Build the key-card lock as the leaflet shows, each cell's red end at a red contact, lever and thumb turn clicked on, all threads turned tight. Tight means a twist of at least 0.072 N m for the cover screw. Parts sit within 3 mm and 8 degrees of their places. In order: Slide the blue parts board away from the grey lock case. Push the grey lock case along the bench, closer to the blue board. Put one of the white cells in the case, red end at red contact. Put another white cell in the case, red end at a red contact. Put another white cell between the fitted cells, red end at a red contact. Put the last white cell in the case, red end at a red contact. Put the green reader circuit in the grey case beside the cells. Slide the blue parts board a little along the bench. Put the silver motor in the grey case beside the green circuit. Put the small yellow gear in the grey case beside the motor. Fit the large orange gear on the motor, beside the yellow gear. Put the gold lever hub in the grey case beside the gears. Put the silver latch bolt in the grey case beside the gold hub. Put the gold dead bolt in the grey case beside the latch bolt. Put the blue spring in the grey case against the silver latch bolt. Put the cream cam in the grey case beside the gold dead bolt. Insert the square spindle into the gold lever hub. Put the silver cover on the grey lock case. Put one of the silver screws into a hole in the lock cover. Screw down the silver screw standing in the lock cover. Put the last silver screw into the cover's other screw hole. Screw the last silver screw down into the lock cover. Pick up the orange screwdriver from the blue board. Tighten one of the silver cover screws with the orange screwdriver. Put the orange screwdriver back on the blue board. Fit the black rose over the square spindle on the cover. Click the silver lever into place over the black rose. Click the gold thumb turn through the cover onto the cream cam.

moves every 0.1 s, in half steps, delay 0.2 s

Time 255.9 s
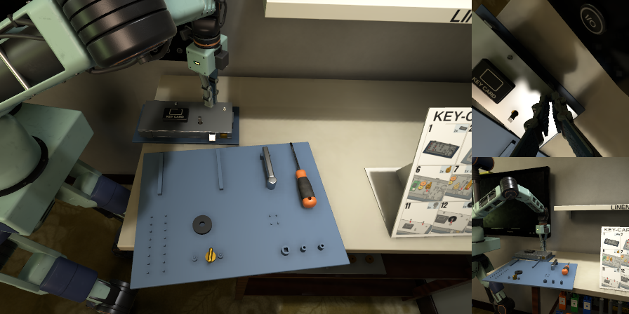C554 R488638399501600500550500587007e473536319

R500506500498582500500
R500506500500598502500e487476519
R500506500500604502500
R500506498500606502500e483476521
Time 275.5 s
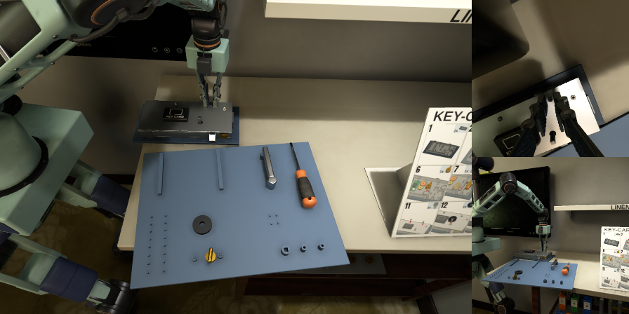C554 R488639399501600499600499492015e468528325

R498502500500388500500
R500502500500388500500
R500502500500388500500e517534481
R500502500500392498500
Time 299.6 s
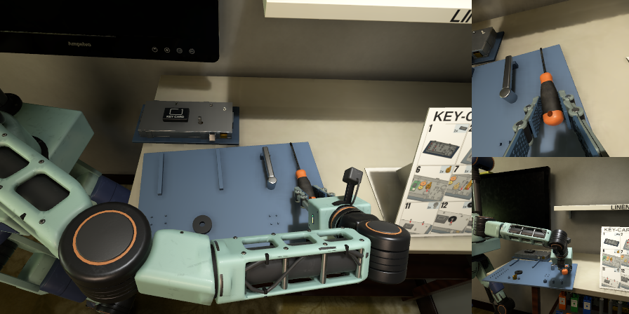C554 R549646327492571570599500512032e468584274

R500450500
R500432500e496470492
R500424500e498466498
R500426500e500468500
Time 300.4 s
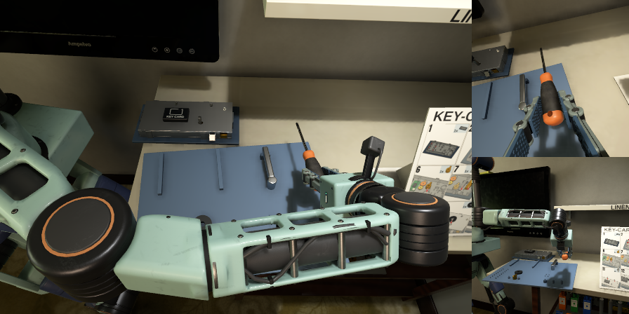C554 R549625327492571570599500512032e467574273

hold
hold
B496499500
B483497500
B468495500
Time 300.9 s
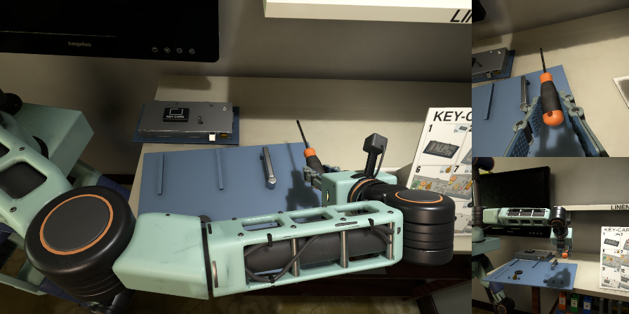C554 R549624327492571570599500512032e467573273

B459493500
B461493500
R500500500 B471495500
hold
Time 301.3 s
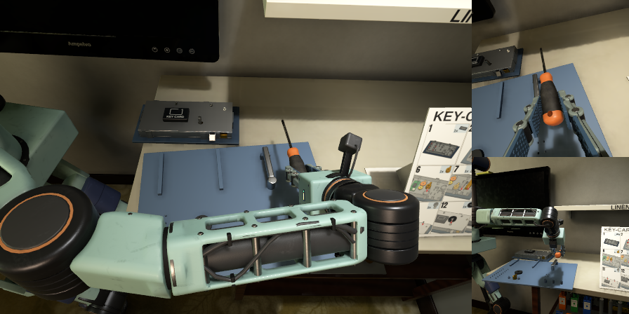C554 R537623328492571570599500512032e455573273

hold
hold
hold
hold
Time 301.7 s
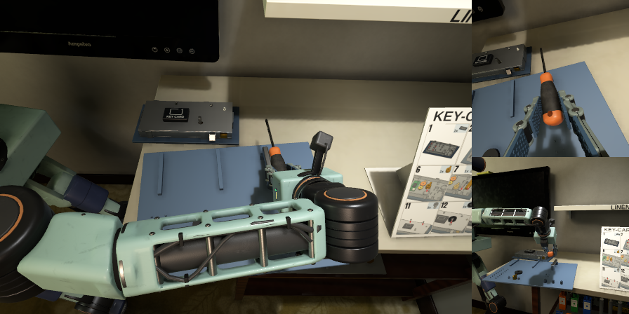C554 R529624328492571570599500512032e447573272

hold
hold
R487494513500510512500
R471486531497522526500
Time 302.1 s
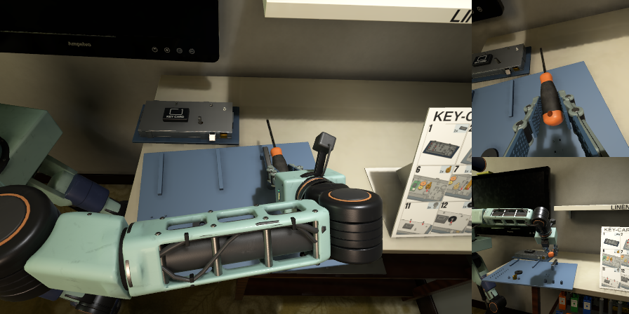C554 R529624328492571570599500512032e448573273

R450474554492536546500
R431466573489552564500
R418462587485560573500
R414460589483564577500e482422505
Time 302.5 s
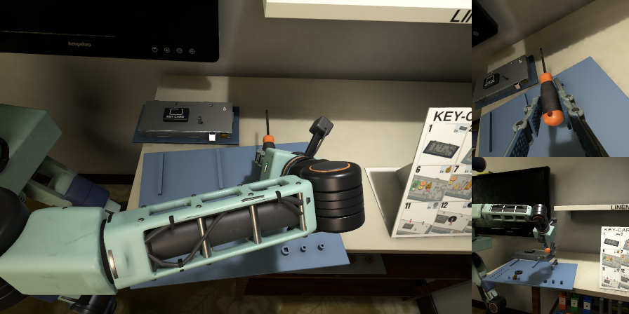C554 R521620337489572569596526489032e445568269

R414460591481564577500e485420517
R414460591479564577500e487416529
R414458593477566577500e486408543
R416458591473566575500e486408553
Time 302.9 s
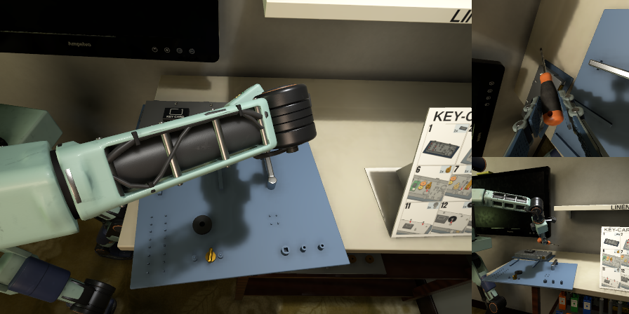C554 R503611356481573566551565443032e440550270

R416458591471566573500e483410561
R414460591469568571500e479412569
R414460591467568569500e475418577
R416460589465566567500
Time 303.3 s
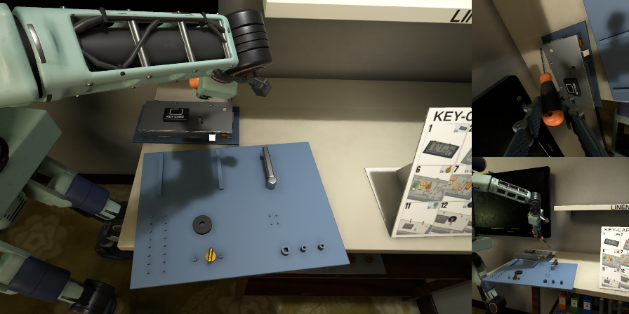C554 R484603376472574562478558421032e436529281

R425464583467562561500
R435470571472554553500
R458492544481536535500
R481512521489518518500
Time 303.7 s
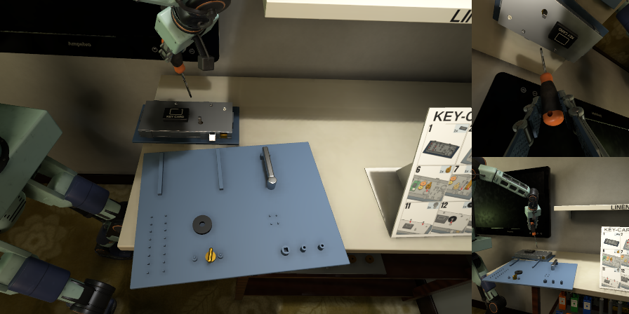C554 R466594395466574558424514437032e430512299

R494512506
hold
hold
hold
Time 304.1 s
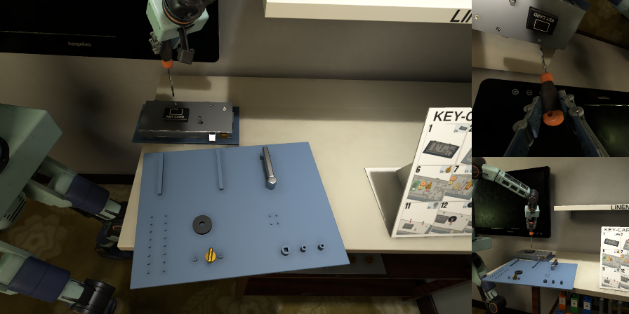C554 R462596400464574557416500446032e429509305

hold
R500500500
R502504496
R504510490
R504514488500500498500
R504512490
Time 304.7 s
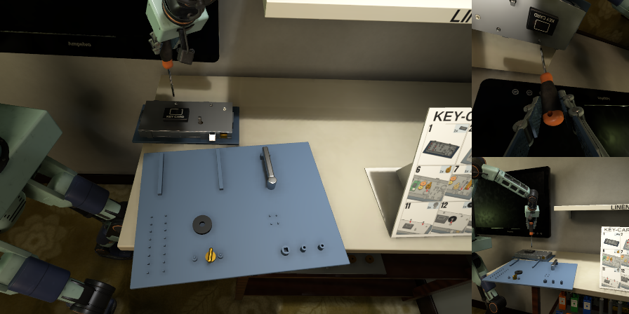C554 R462596400464574557416500446032e429509305

R502508496
R502504498
R500502500
hold
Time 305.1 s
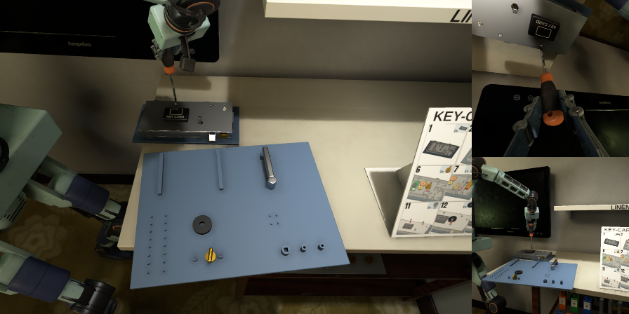C554 R463598398465574557416501446032e429510304

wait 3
R498502500500500502500
hold
R500504500
R500504500
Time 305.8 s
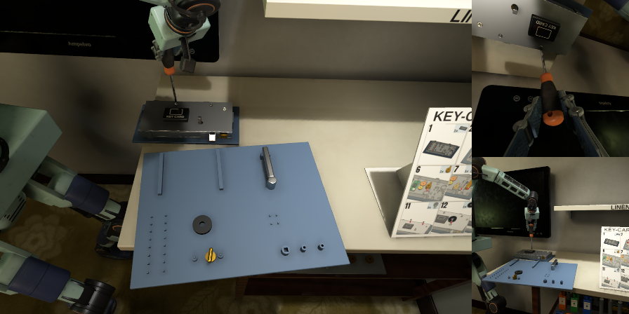C554 R463599398464574557416500446032e430510304

R500506500
R500506500
R500506500
hold
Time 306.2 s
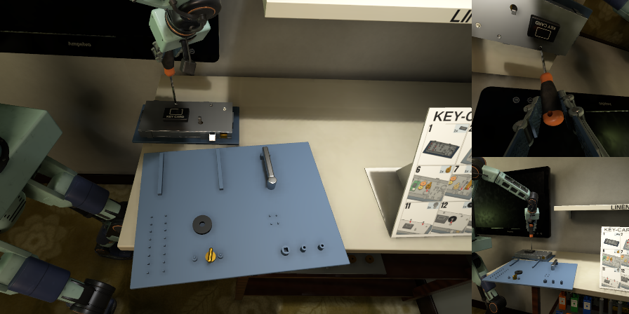C554 R463600398464574557416500446032e430511304

hold
hold
R500504500
R500506500
hold
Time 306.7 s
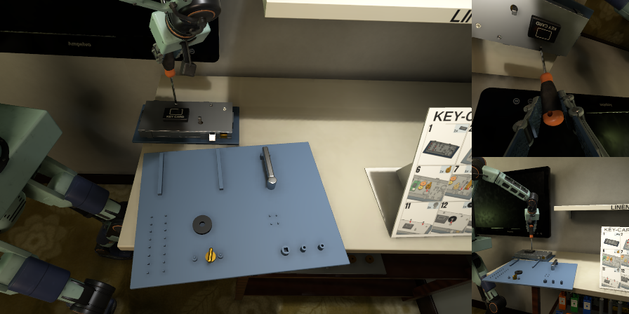C554 R463601398464574557416501446032e430511304

R500508500
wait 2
R498508500498508500500
R498508498498518500500e481488487
R496508498498528500500e469480485
R498508498498534500500e458472492
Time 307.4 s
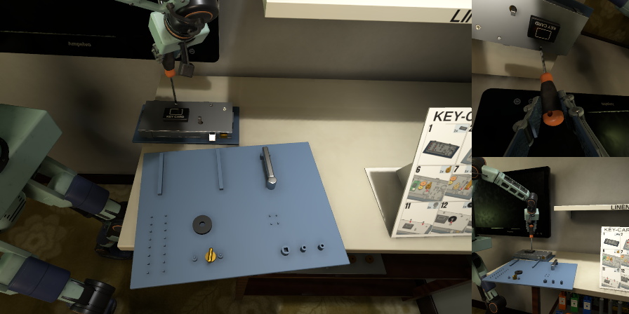C554 R463601398467574558414501450032e430510304

R496508498498536500500e452468500
R498508498498536502500e450468504
R498508498496536502500e452470508
R498508500496538502500
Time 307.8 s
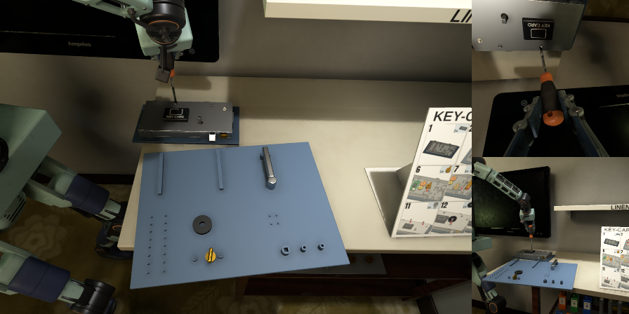C554 R462601397482573566404501473032e421505301

R498508500496540502500
R498508498496538502500
R498508498496534502500
R498508498494528502500
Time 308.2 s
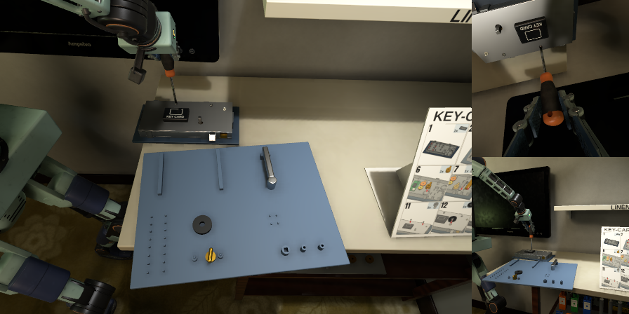C554 R462601398500573569400501500032e411499301

R500508498494518502500
hold
hold
hold
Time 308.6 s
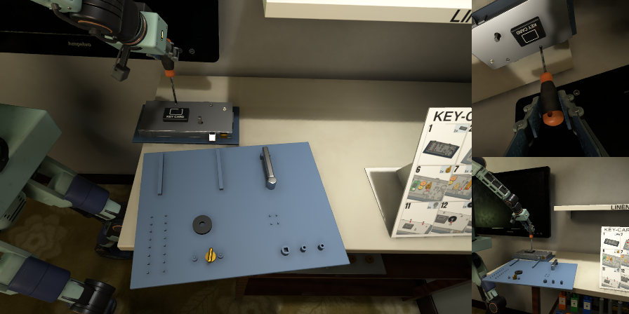C554 R461601398510573567401500515032e404496303

R500506498496492500500
R502504498496482500500
R502500498496482500500
R500496500
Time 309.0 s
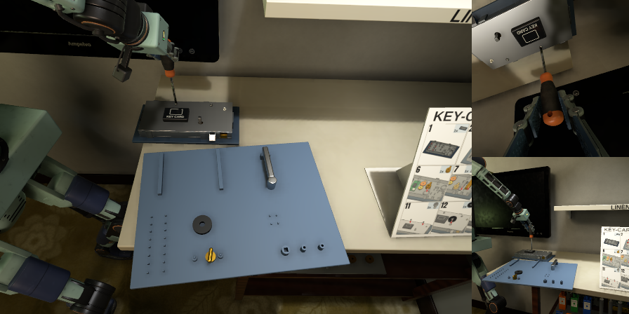C554 R461601397507573568401500510032e404496303

R500486500
R500476500498498500500
R500478504
R502484508
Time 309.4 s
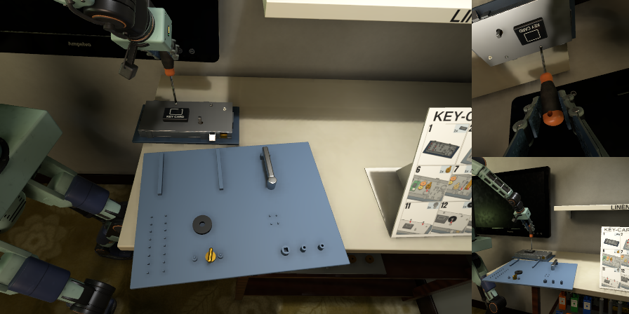C554 R461599397503574567400500504032e405496304

R500490510
R500494508
hold
hold
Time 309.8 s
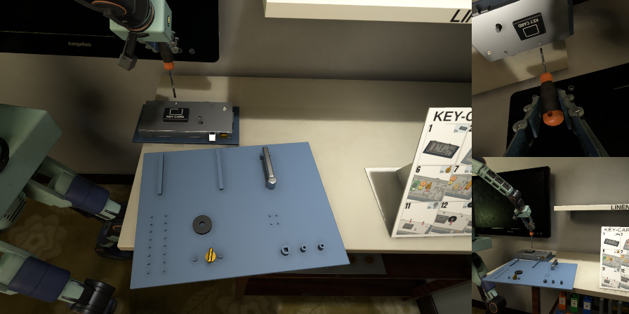C554 R461596399502575567400500503032e403495307

hold
R500476500
R500456500e465486513
R500466500
hold
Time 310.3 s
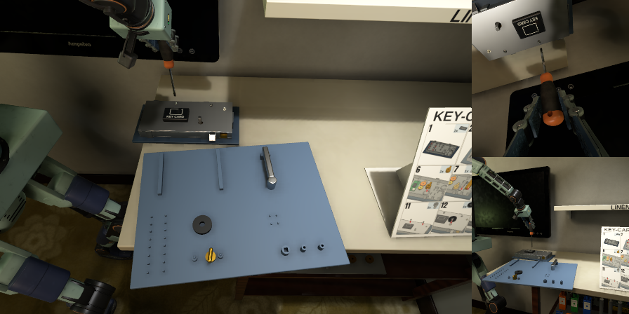C554 R462593399502574567400500504032e401494308

hold
hold
R512504500500504500500
R530508499500510500500
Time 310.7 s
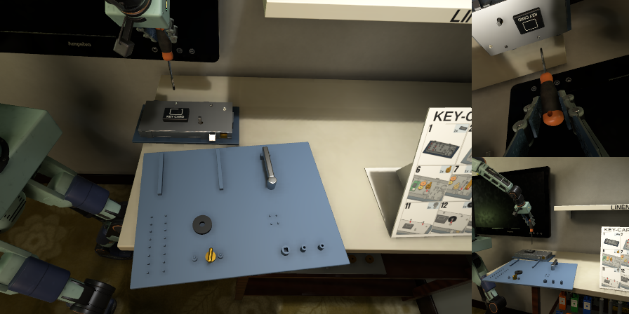C554 R462589399502574567400500503032e398493309

R556512498500516498500
R576516499500522498500
R586520500500524498500
R584520497500524498500
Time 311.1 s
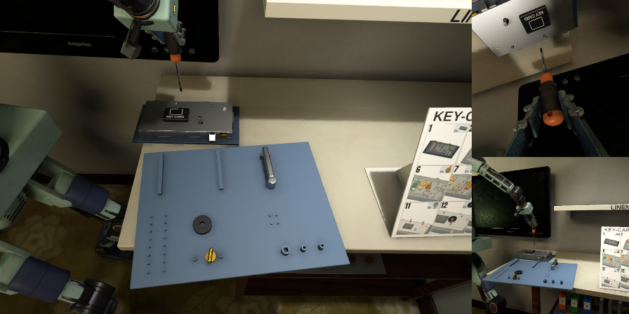C554 R468591399507574566401500510032e402494308

R562514497500520498500
R538508500500512498500
R518502501500506498500
hold
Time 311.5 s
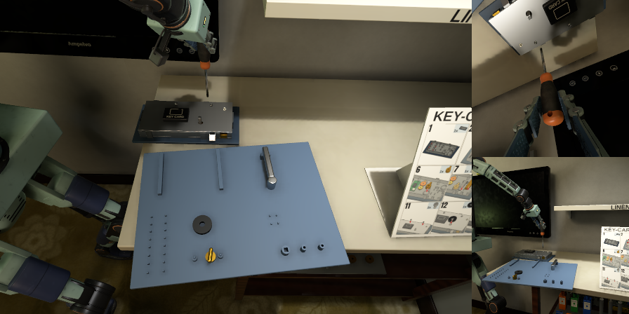C554 R485595399518574564404501526032e412498309

hold
R496506492500500502500
R495512486
R495512488
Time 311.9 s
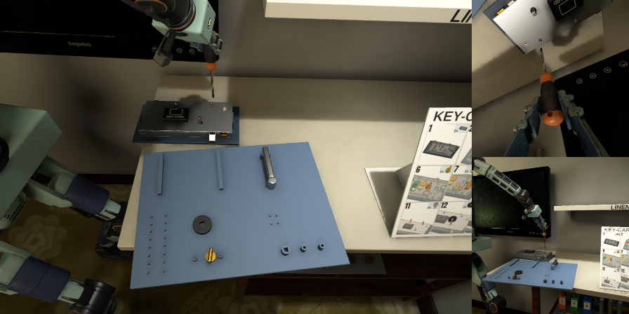C554 R488595399521574564404502529032e413498310

R496510494
R498508498498500500500
hold
hold
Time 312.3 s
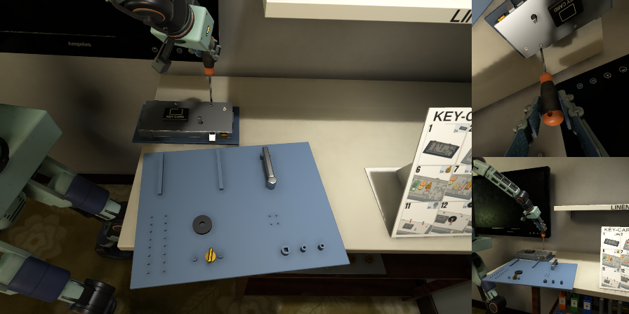C554 R487598397520574564404501529032e413499308

R500500498
hold
hold
R502502502
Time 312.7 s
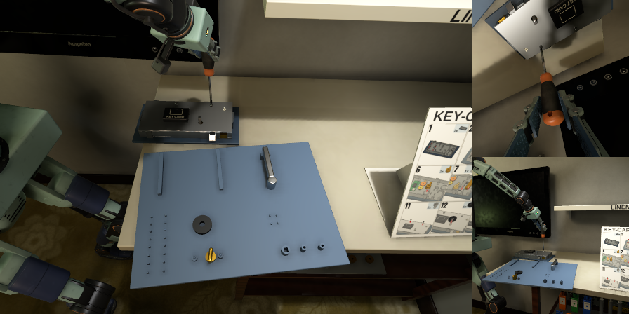C554 R487598396520575563404501529032e413498309

R502502502502500500500
R502504502
R500504500
R500504500
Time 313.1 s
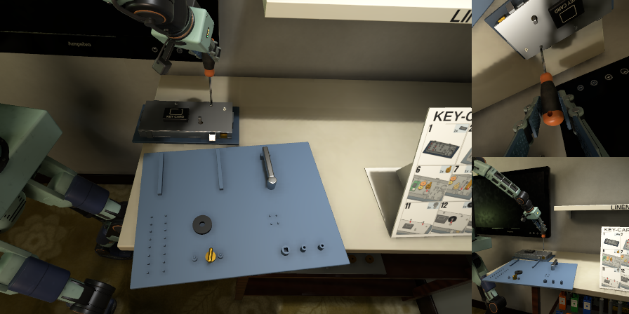C554 R487599397520575564404501529032e414499308

R500506500
R500506500
R500506500
R500508500
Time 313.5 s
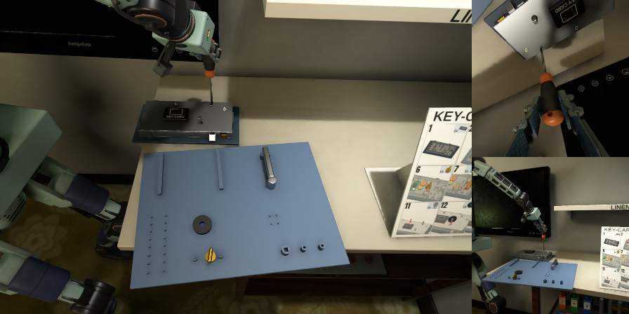C554 R487600397520574564404501529032e415499308

hold
hold
R498508500500508500500
R498508500500516500500
R498508502498524502500
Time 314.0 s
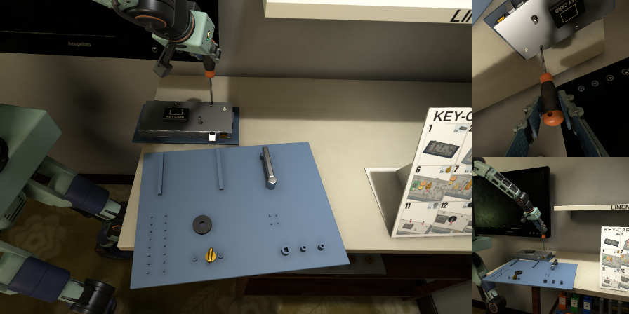C554 R487600397521574564405501530032e415500308

R498508504498530502500
R496508502498532502500
R496508500498534502500
R498508500498534502500
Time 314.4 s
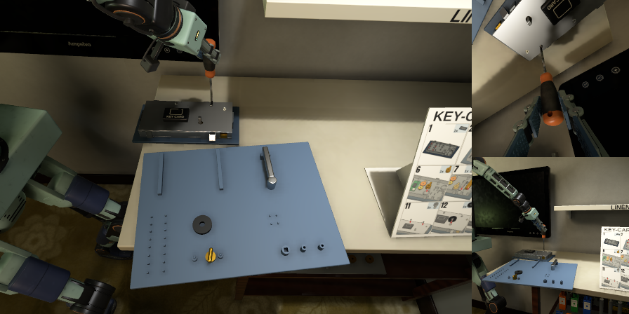C554 R486600397533574559412501548032e410496311

R496510502498532502500
R496510500498528502500
R496510500498526502500
R496510500498524502500
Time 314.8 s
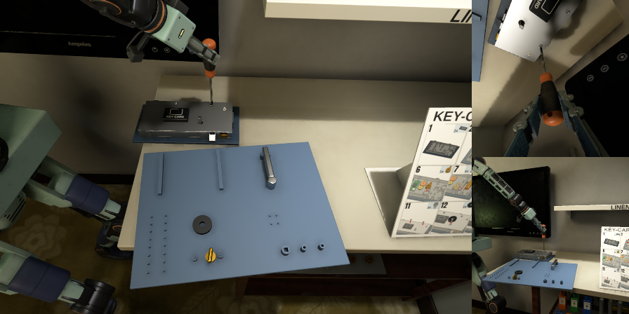C554 R486600398546574549426500568032e402493320

R496510500498518502500
R498510498498514502500
R498510498500512502500
R498508498500508502500
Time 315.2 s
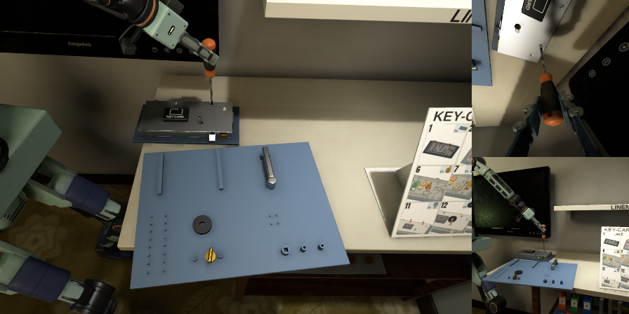C554 R486600398553574541438500578032e395491330

R498508498498504502500
hold
hold
hold
